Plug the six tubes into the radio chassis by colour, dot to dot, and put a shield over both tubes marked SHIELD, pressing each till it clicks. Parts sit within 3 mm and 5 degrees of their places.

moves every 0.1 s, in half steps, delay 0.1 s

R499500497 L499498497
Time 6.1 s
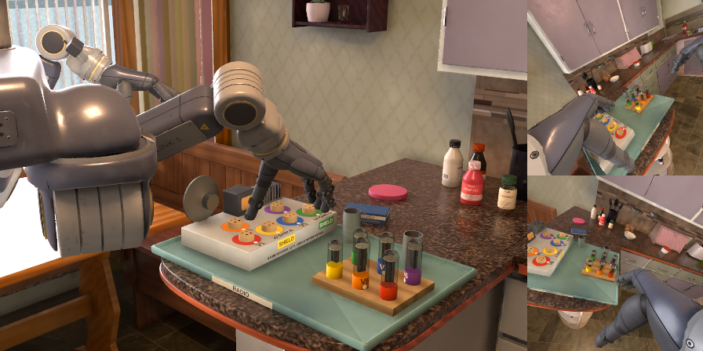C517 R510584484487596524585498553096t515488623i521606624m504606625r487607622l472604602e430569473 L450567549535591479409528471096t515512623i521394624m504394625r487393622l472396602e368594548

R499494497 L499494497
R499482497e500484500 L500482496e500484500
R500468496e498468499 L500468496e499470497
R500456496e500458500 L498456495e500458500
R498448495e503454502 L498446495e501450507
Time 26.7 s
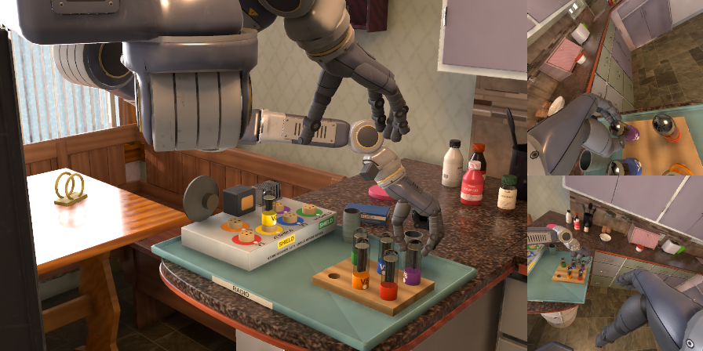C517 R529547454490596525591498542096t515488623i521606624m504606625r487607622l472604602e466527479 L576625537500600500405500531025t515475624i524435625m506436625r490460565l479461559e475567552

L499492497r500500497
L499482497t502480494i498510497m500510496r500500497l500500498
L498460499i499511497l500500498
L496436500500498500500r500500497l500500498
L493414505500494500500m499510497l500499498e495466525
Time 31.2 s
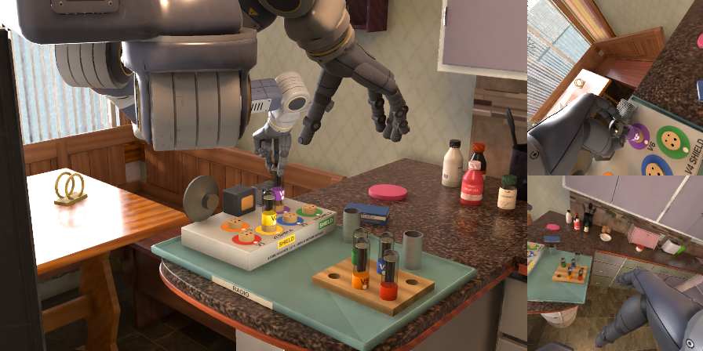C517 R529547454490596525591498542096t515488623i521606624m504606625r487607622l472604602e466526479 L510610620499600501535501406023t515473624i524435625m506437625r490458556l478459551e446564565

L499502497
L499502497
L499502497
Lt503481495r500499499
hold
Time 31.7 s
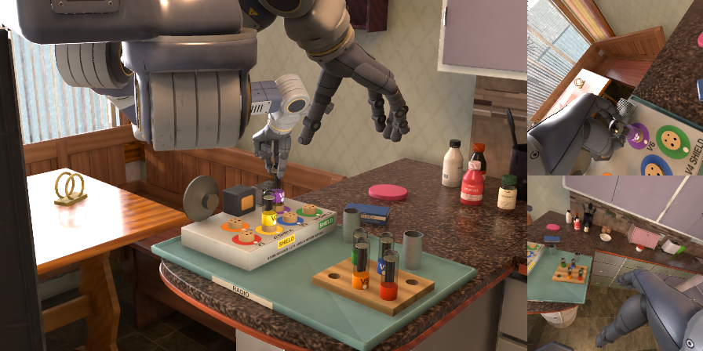C517 R529547454490596525591498542096t515488623i521606624m504606625r487607622l472604602e466526479 L510611620499600501535501406023t515473624i524435625m506437625r490458556l478459551e446565565

hold
L497504496t504470489i497516494m500514493
L497512496t505462483i496520492m500518491
L499516497t505461483i496521492
L500514496t504461482i497522492m499519491
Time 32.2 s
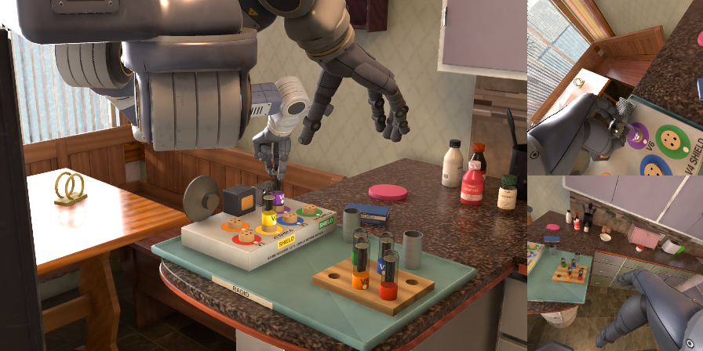C517 R529547454490596525591498542096t515488623i521606624m504606625r487607622l472604602e466526479 L510613620499600501535501406022t517473624i523436625m507437625r490457556l478459551e446566564

L498518495
L499524497
L499526497
Li496520493
L499518497
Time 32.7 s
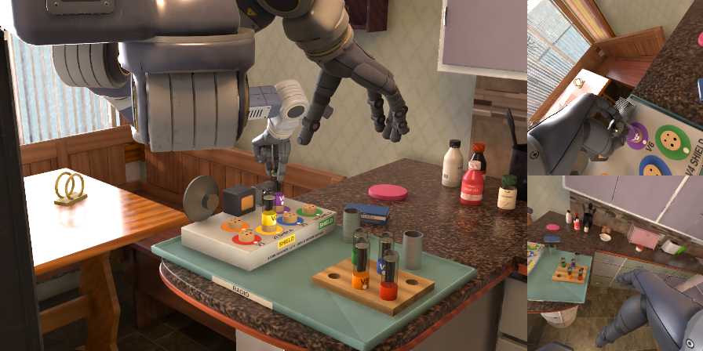C517 R529547453490596525591498542096t515488623i521606624m504606625r487607622l472604602e466527479 L510614620500600502535502406021t517473624i525436625m507437625r490457556l478459551e447566564

L499510497
L499502497
L499496497
L499494497
L500492496
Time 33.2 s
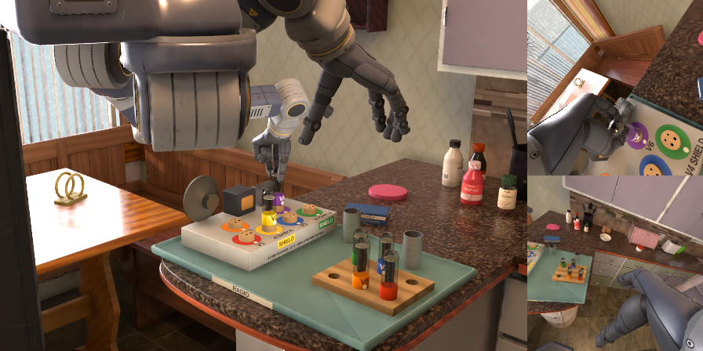C517 R529547454490596525591498542096t515488623i521606624m504606625r487607622l472604602e466527479 L510613620499600501535501406022t516473624i524436626m507437625r490457556l478459551e446566564

hold
hold
L499496497t501479494i498511497m499510496
L499498497t501500500i500501500m500501500
Lt500501500i500498500m500498500
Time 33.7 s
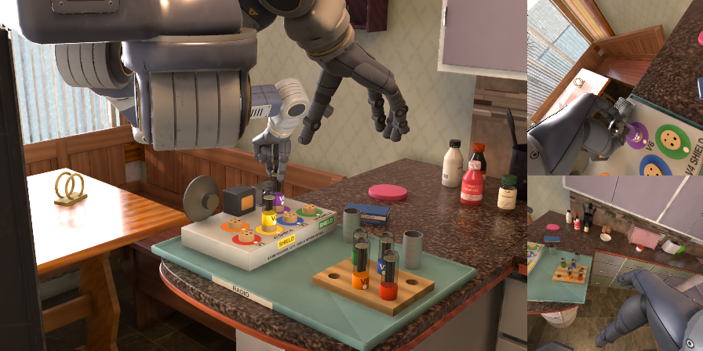C517 R529547454490596525591498542096t515488623i521606624m504606625r487607622l472604602e466526479 L510613620499600501535501406022t516473624i524435626m507437625r490457556l478459551e446566564

Lt500502500i500497500m500497500
Lt500503500i500496500m500496500
Lt500506500i500492500m500492500r500501502l500501502
Lt499507500i500492500m500490500r501503503l500501504
Lt499505500i499494499r500502506l500501503
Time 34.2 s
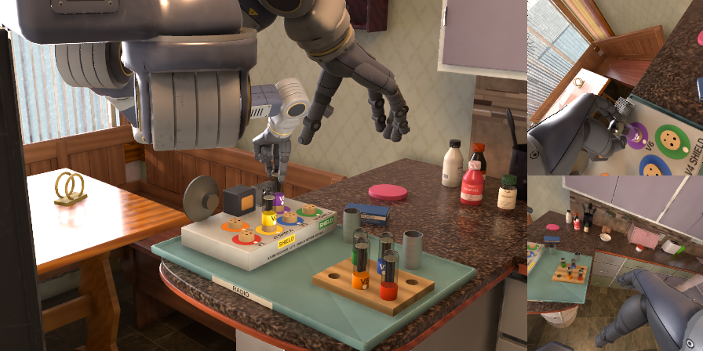C517 R529547454490596525591498542096t515488623i521606624m504606625r487607622l472604602e466526479 L510613620499600501535501406032t516478624i524430626m507431626r490457556l478459552e446566564

Lt499502500m500497499r500501504l501501505
hold
L499492497r500500502l501501504e502490505
L500482496r500500502l500500502
L502464492i500501500r500500502
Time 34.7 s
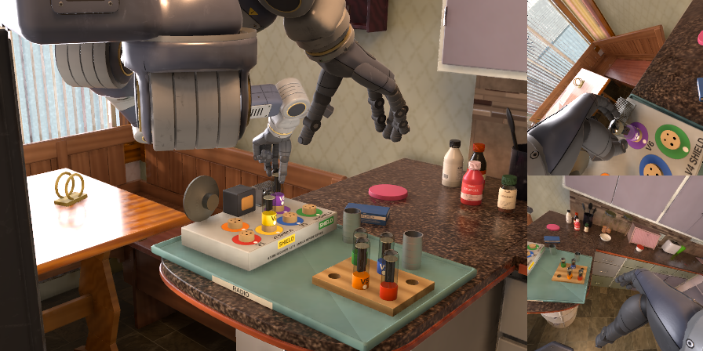C517 R529547454490596525591498542096t515488623i521606624m504606625r487607622l472604602e466526479 L510613620499600501535501406043t515482624i523424625m507425625r490460562l479461558e446565565

L505452487r500500502l500500501
L514454476r500500502
L525466459r500500502
L537482443
L545494431500502500500e533500494
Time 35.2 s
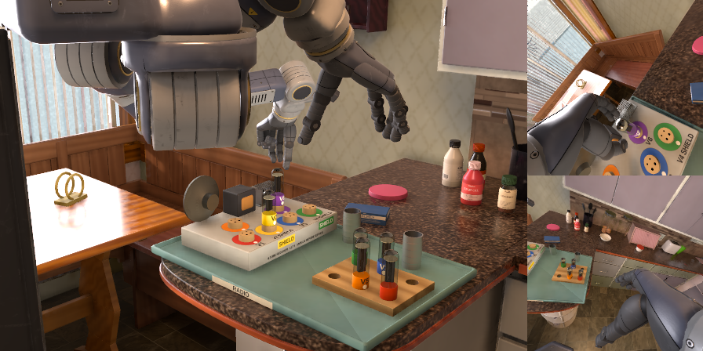C517 R529547454490596525591498542096t515488623i521606624m504606625r487607622l472604602e466526479 L514603615500600501535501406043t515482624i523425625m507425625r490460565l478461560e448562566

L551498425e539498492
L553498422500502500500e546502487
L552498419e549502482
L551498421500502500500e550500480
L553500422500504500500e554500477
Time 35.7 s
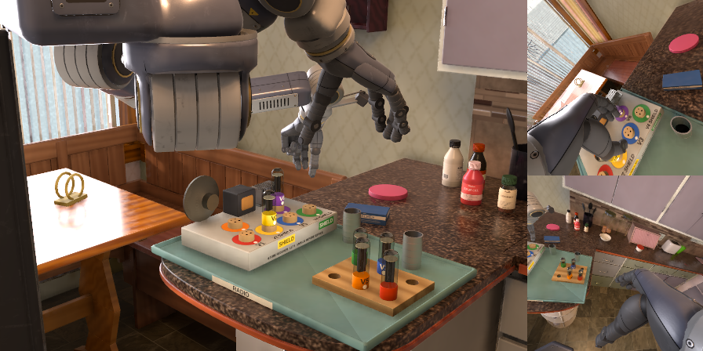C517 R529547454490596525591498542096t515488623i521606624m504606625r487607622l472604602e466526479 L528602595500600501534501406043t515482624i523425625m507425625r490460566l478461560e460563563

L553504422e554500473
L553514422498502499500e554502469
L551528421498502499500e553506463
L550544423e551512458
L546552430500502500500e546512455
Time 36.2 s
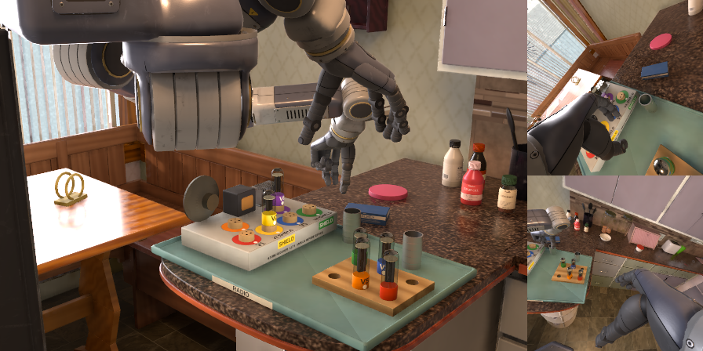C517 R529547454490596525591498542096t515488623i521606624m504606625r487607622l472604602e466527479 L545607572500600500531500405043t515482624i523425625m507425625r490460566l478461560e477565552

L537550443500504500500
L526542457
L515528474
L507512488
hold
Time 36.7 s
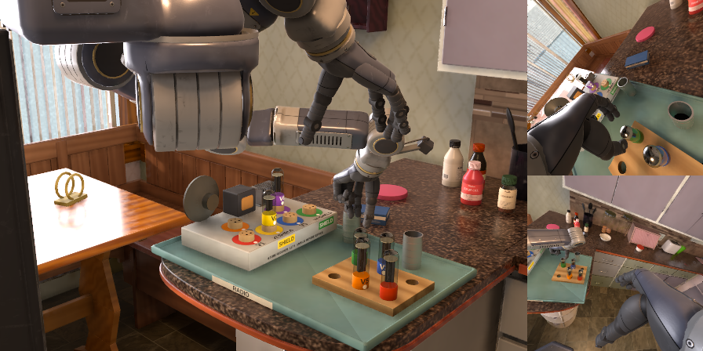C517 R530547453490596525591498542096t515488623i521606624m504606625r487607622l472604602e466527479 L553618560499600500530500404043t515482624i523425625m507425625r490460566l478461560e483567545

hold
hold
L497508496
L499520497
L498528499
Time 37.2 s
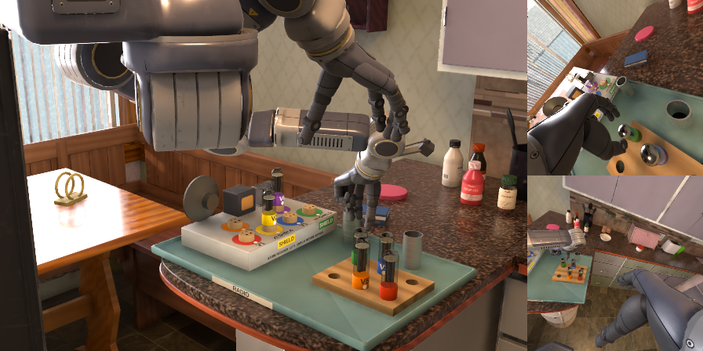C517 R529547454490596525591498542096t515488623i521606624m504606625r487607622l472604602e466527479 L553620560500600500530500404043t515482624i523425625m507425625r490460566l478461560e483568544

L497530498t500496500i500503500m500503500
L497526496499502497500t500495500i500504500m500504500
L498518499i500504500
L498510499500500500500t500496500i500504500m500504500
L499504497t500496500i500504500m500504500
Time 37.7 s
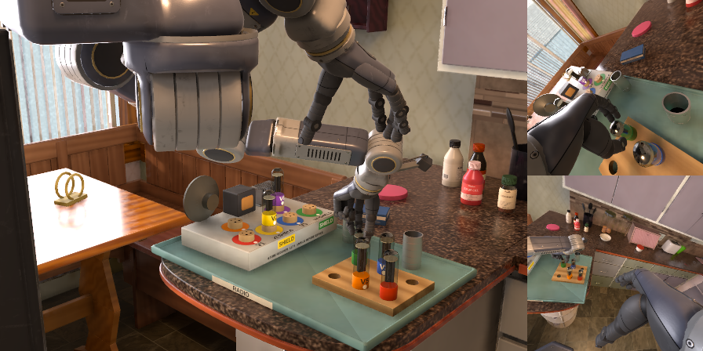C517 R529547454490596525591498542096t515488623i521606624m504606625r487607622l472604602e466527479 L553627560501600500529499404035t515478624i523429625m507428625r490460566l478461560e482570543

L499500497i500504500
Lt500496500i500504500m500504500
Lt500496500i500504500m500504500
Lt500501500i500504500
Lt500496499i500501500m499500500
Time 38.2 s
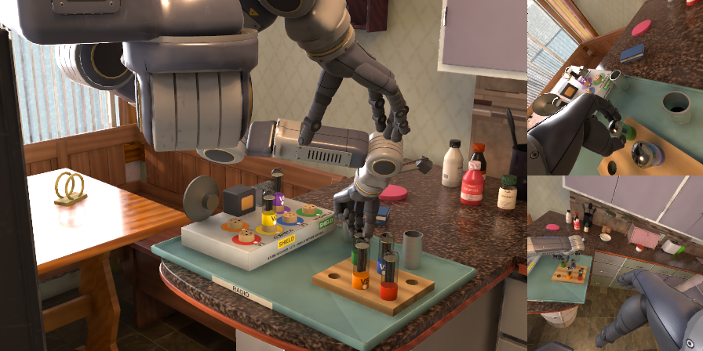C517 R529547453490596525591498542096t515488623i521606624m504606625r487607622l472604602e466527479 L553628560500600500529500404026t515475625i524434625m507434625r490460566l478461560e483570542

Lt501488497i499503499m499503499r500500498l501500498
Lt501479495i499506498m499506498r500500497
L499492497t501486496i499506498m500506498l501500497
L498480499t501487497i499507498m500507498r500500497
L496456503500506500500i499508498r500500497l501500497e496484519
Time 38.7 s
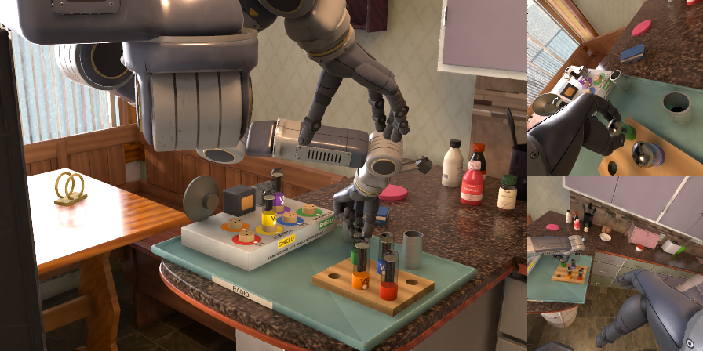C517 R529547454490596525591498542096t515488623i521606624m504606625r487607622l472604602e466527479 L553628560500600500529500404023t515472624i523434625m506433625r490460564l479461558e483570543

L492434509500512500500e487480532
L485428526500528500500i499507498r500500497l500500498e470482545
L480434544500544500500l500500498
L473456560500558500500t501485496i499508498m500507497r500499497l500500498
L469478572500570500500t501483495m500508497l500499498
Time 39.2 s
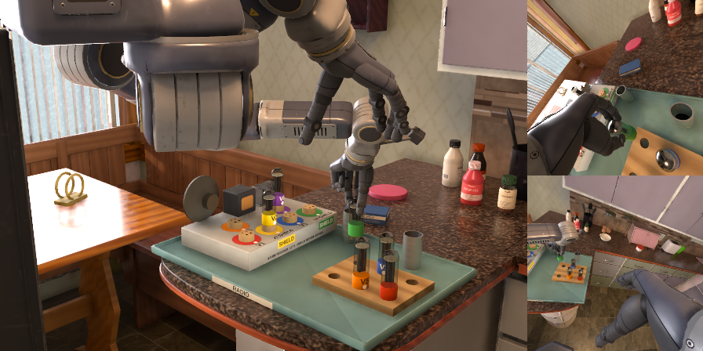C517 R529547453490596525591498542096t515488623i521606624m504606625r487607622l472604602e466527479 L550611568500600500502500400023t515473624i523435625m506434625r490460559l479461554e470566556

L467494575500574500500t501481494i499509497m500509496r500499498e395498549
L468498574500576500500l500499499e397492541
L468498574502576501500r500499499l500499499e405490530
L469498572500574500500e419486521
L469498567500570500500e437478518
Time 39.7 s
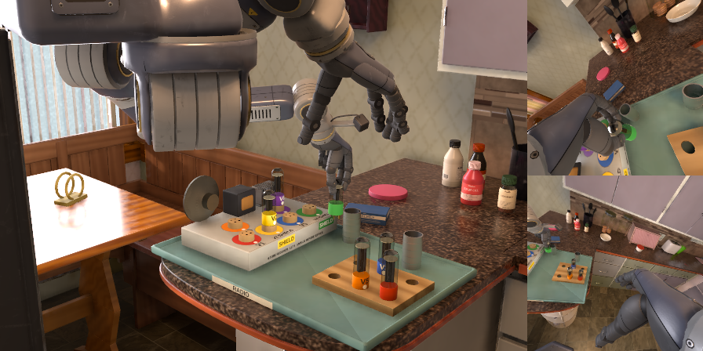C517 R529547454490596525591498542096t515488623i521606624m504606625r487607622l472604602e466527479 L542610587499600500442500419023t515472624i524435625m506434625r490459557l478459552e447565565

L471498564501566498500r499499499l500499499e456472517
L474498563501562498500e476474514
L475498561501560498500
L476498555500556500500
L479502546500550500500
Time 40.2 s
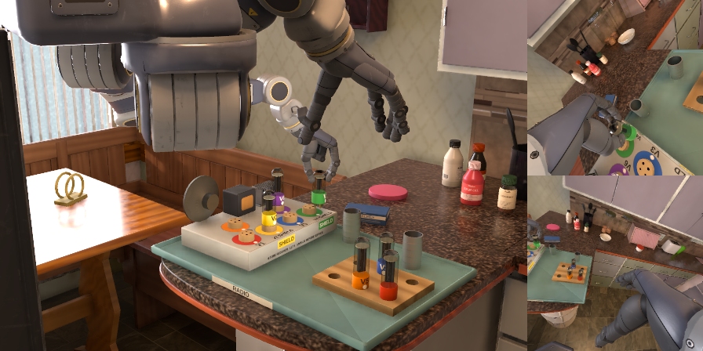C517 R529547454490596525591498542096t515488623i521606624m504606625r487607622l472604602e466526479 L533610608500600500404500473023t515472624i524435625m506434625r490458556l478458551e438558569

L484504537501542498500
L490506522501528498500
L494508506501514498500
L497506498
L497504496
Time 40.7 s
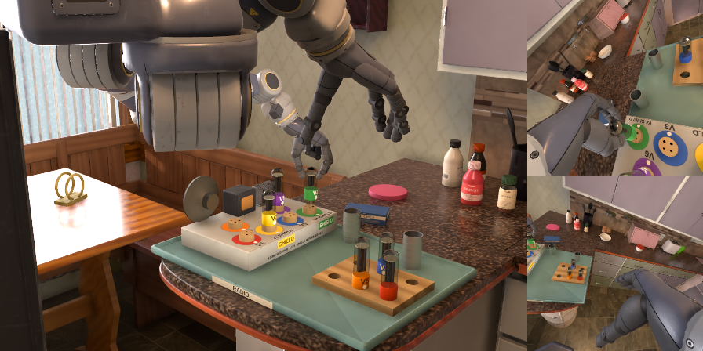C517 R529547454490596525591498542096t515488623i521606624m504606625r487607622l472604602e467526479 L530612615501600500400501499023t515472624i524435625m506434625r490458556l478458551e444558569

hold
hold
hold
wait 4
L497496496500502500500
hold
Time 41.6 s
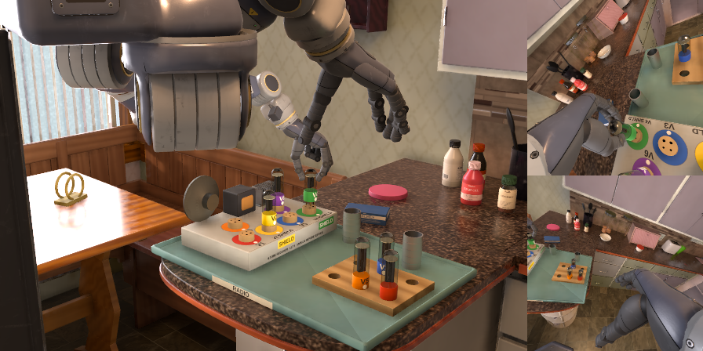C517 R529547454490596525591498542096t515488623i521606624m504606625r487607622l472604602e466526479 L530613615501600500400501500023t515472624i524435625m506434625r490458556l478458551e444558569

hold
hold
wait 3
L497498494
L497498494503500499500
L496500495
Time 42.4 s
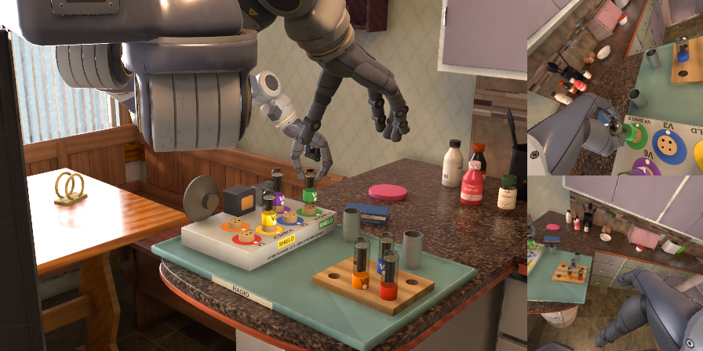C517 R529547454490596525591498542096t515488623i521606624m504606625r487607622l472604602e466526479 L530612615501600500400501500023t515472624i524435625m506434625r490458556l478458551e444558569

L497502496
L497502496
L500502496
L500502496
L498502495
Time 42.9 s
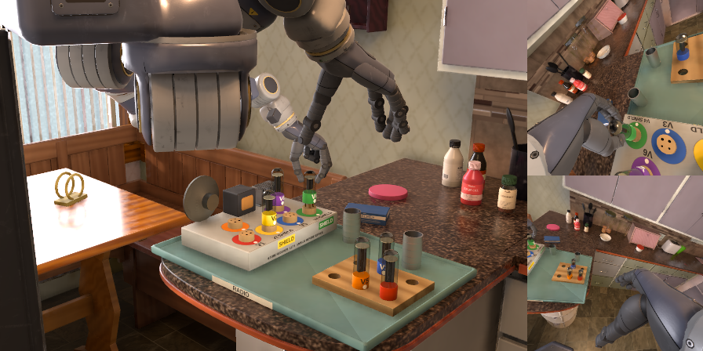C517 R529547454490596525591498542096t515488623i521606624m504606625r487607622l472604602e466526479 L530614615501600501400501500023t515472624i524435625m506434625r490458556l478458551e443559568

L497500496
L497500496
L499500497
hold
hold
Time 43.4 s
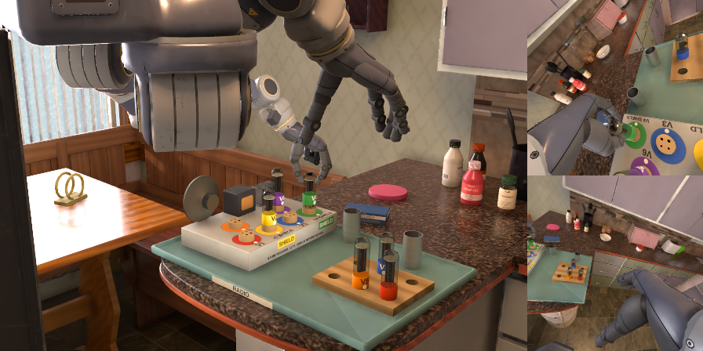C517 R529547454490596525591498542096t515488623i521606624m504606625r487607622l472604602e466526479 L530615615501600501400501500023t515472624i524435625m506434625r490458556l478458551e443559568

hold
L497504496t502471489i498515495m500514494l500500501
L497512496t503463484i497519494m499518492
L499516497t504463483i497519493r500499500
L499514497t504462483i497520493m499519491l501500500
L497518496
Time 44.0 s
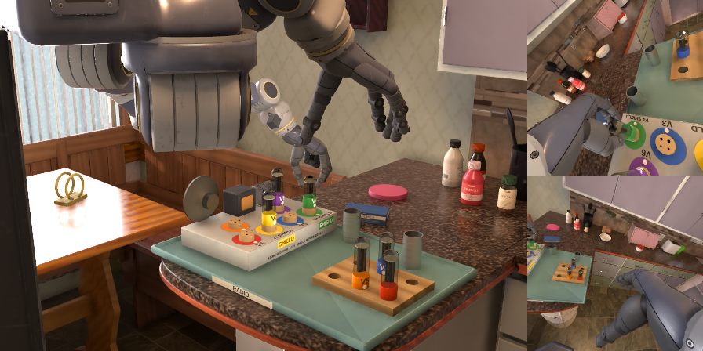C517 R529547453490596525591498542096t515488623i521606624m504606625r487607622l472604602e466526479 L530616615502600501400502500021t515471624i523435625m505434625r490457556l478458551e444560568

L497524496
L497526496
L499526497
L499518497
L497510496e497496501
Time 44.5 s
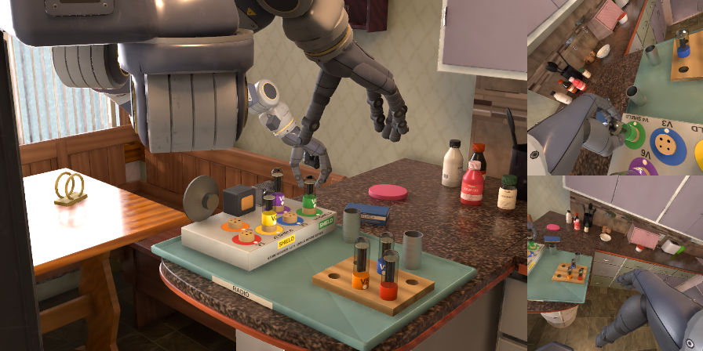C517 R529547453490596525591498542096t515488623i521606624m504606625r487607622l472604602e466527479 L530617615502600502400502500021t515472624i524436625m506435624r490457556l478458551e445560567

L497504496e494494503
L497498496
L497494496t505461482i497518493m499518492
L497494496
hold
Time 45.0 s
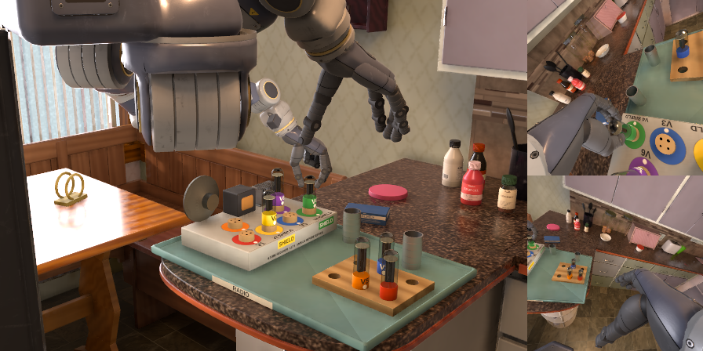C517 R529547454490596525591498542096t515488623i521606624m504606625r487607622l472604602e466526479 L530617615501600501400501500021t515472624i524436625m506435625r490457556l478458551e444559568

hold
Lt502479493i498510497m500510496
L499498497t500501500i500501500m500501500
Lt500501500i500499500m500499500
Lt500502500i500497500m500497500
Lt500502500i500496500m500496500
Lt500508500i500492500m500492500r500501502l500501501
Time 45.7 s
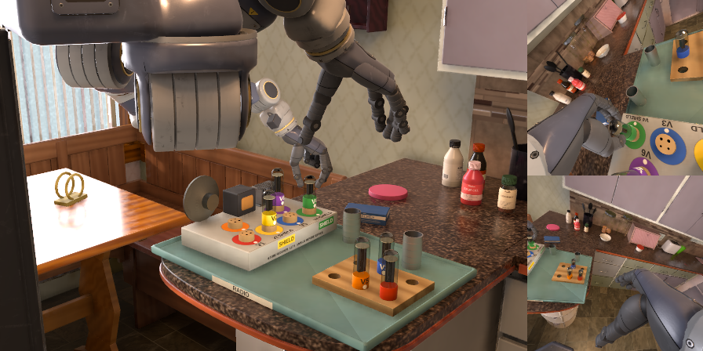C517 R529547453490596525591498542096t515488623i521606624m504606625r487607622l472604602e466526479 L530616615501600501400501500026t515474624i524434625m506433625r490457556l478458551e444559568

Lt500508500i500491500m500492500r500500504l501502505
L498498495t500506500i500494500m500496500r500501505l500501503
Lt500502500m500499500r500501503l501502505
Li499500500r500503504l500501504
L499496497
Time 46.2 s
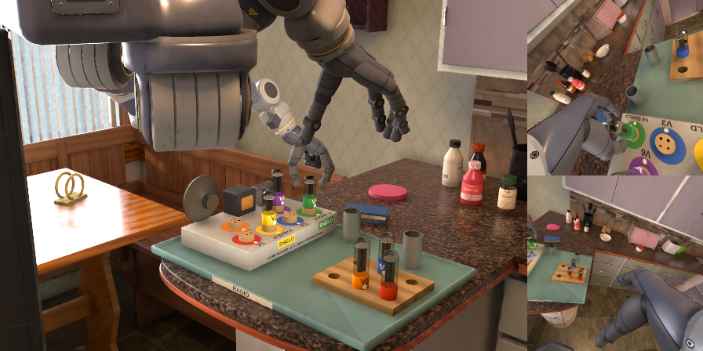C517 R529547454490596525591498542096t515488623i521606624m504606625r487607622l472604602e466526479 L530617615501600501400501500043t515482624i524424625m506425625r490458561l478460556e444559568

L499488497r500501503
L500478496r500500502l501500501
L501464489500498500500
L506456481r500500502
L517468461500496500500
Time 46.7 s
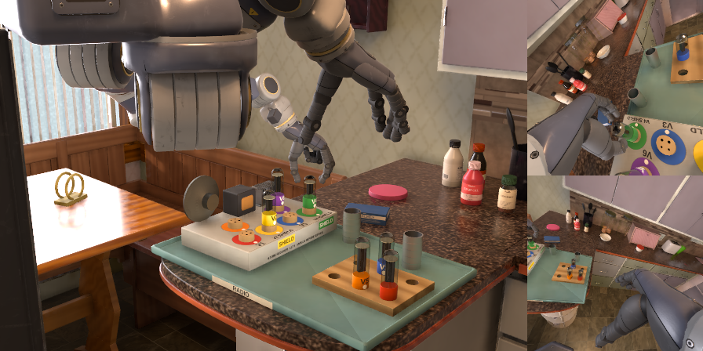C517 R529547454490596525591498542096t515488623i521606624m504606625r487607622l472604602e466526479 L530612614501600501400501500043t515482624i523425625m506425625r490460565l479461559e443558569

L528486442500492500500
L539496423500490500500e492504498
L544498410500490500500
L547498405500488500500
L548498403500488500500
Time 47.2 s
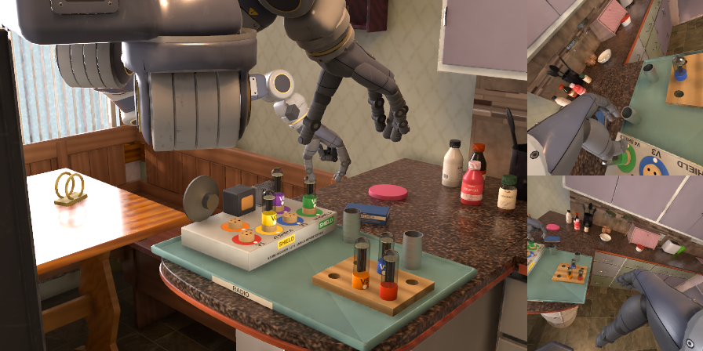C517 R529547454490596525591498542096t515488623i521606624m504606625r487607622l472604602e466526479 L540608595501600501400501492043t515482624i523425625m506425625r490460566l479461559e441559568

L547498405500488500500e529500498
L548498406497488501500e536496497
L548498406497488501500e545500493
L547500405500486500500e550504489
L546506406500486500500e554506485
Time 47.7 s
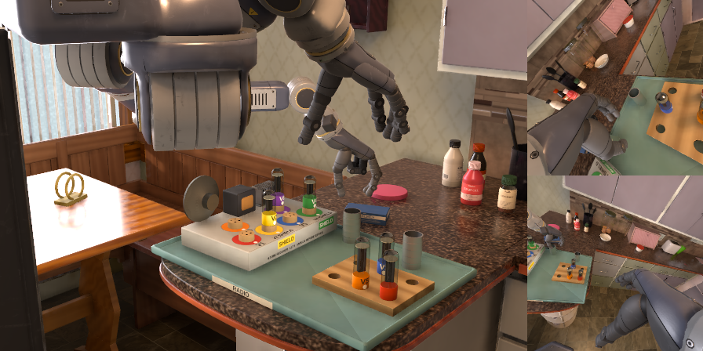C517 R529547454490596525591498542096t515488623i521606624m504606625r487607622l472604602e466526479 L553608572500600500402500481043t515482624i523425625m506425625r490460566l479461559e448559567

L544512410500488500500e557510479
L536526424500490500500e549514477
L528538442498494499500
L515532465498496499500
L505518482
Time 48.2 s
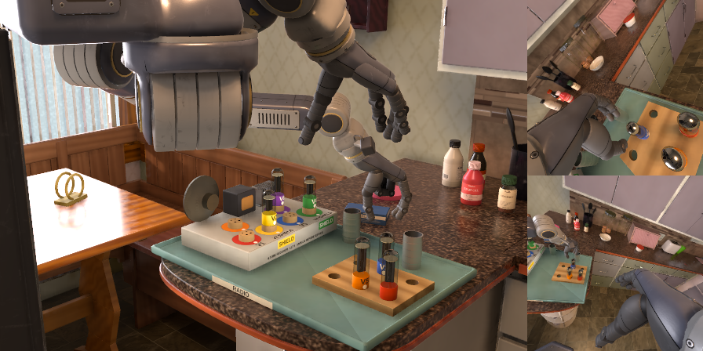C517 R529547453490596525591498542096t515488623i521606624m504606625r487607622l472604602e466527479 L564614551500600500404500472043t515482624i523425625m506425625r490460566l479461559e462563562

L502506492
hold
hold
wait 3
L498498499
hold
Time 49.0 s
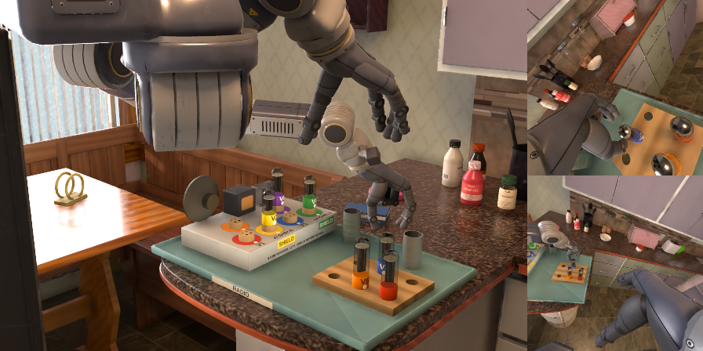C517 R529547454490596525591498542096t515488623i521606624m504606625r487607622l472604602e466527479 L565617549500600500404500471043t515482624i523425625m506425625r490460566l479461559e463564561

hold
hold
L499508497502500501500
L498520495
L498528495
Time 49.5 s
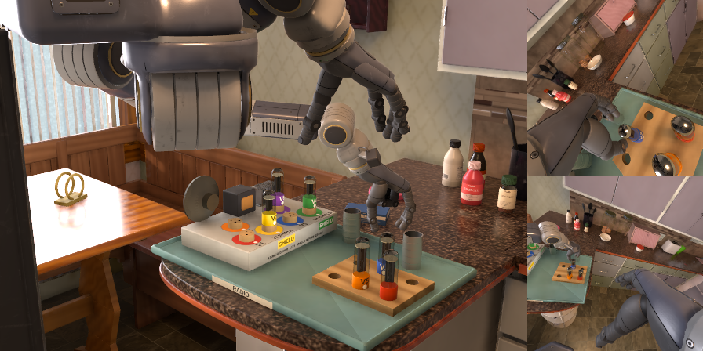C517 R529547454490596525591498542096t515488623i521606624m504606625r487607622l472604602e466527479 L565619549500600500404500471043t515482624i523425625m506425625r490460566l479461559e463565560

L499530497t500496500i500504500m500504500
L499526497t500495500i500505500
L497520496t500495500m500504500
L499510497t500496500i500505500m500504500
L499504497t500496500i500505500m500504500
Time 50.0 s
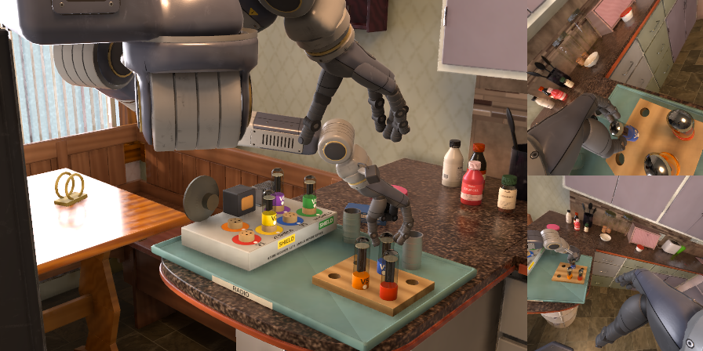C517 R529547454490596525591498542096t515488623i521606624m504606625r487607622l472604602e466527479 L565626549500600500404500471032t515477624i523430625m506430625r490460566l479461559e463568558

Lt500496500i500505500m500504500
Lt500495500i500505500m500504500
Lt500501500i501500500m500504500
Lt500501500m500504500
Lt500492498i500504499m500502499r500499499
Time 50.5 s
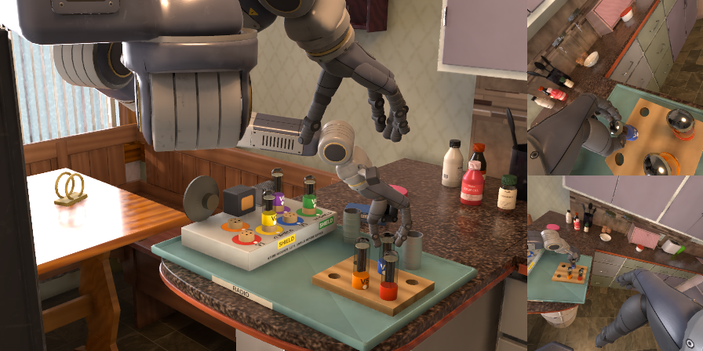C517 R529547454490596525591498542096t515488623i521606624m504606625r487607622l472604602e466527479 L565626549500600500404500471027t515476625i524434626m506434625r490460566l479461559e463568558

Lt501483496i499508498m500504498r500500497l500500498
Lt501487497i499505499m500502499
L499494497t501488497i499505498m500504498r500500497l501500497
L496484500500498500500t501487497i499507498m500505498r500500497e501488507
L489462508500494500500t501486497m500506498r500500497l501499498
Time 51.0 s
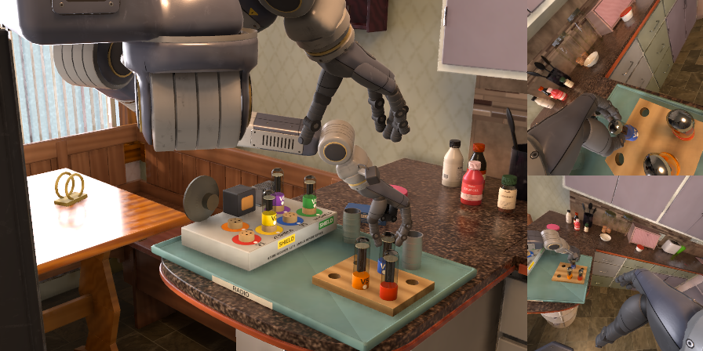C517 R529547454490596525591498542096t515488623i521606624m504606625r487607622l472604602e466527479 L565625549500600500405500470024t515473624i524434625m506434625r490460562l479461556e463567559

L481440517500488500500r500500497l500500498
L468430533500478500500r500500497l500500498
L455432548500468500500t502486496i498508498m499507497l500500498
L443450560500460500500r500499497l500499498e464488519
L438470566502456501500t502484495i498509498m499508497l500499498e462494515
